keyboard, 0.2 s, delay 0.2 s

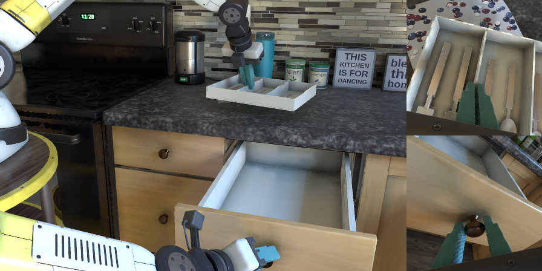R 110 442 597, 60 37 71, 68 -71 -20, 31. L 144 255 1215, 24 87 44, 87 0 -49, 2. Camera 484, 0 33 94, 100 -1 0

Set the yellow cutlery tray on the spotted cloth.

R> x31 L> a4 w35 q8 x2
